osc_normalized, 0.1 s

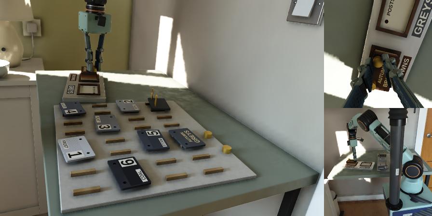R 490 360 75, -1 2 -100, -98 -22 0, 20. Base. Camera 195 -588 319, 50 78 -37, 86 -50 11

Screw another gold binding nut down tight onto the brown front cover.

[0.000, 0.000, 0.000, 0.005, 0.005, -0.184, 0.57, 0.000, 0.000, 0.000]
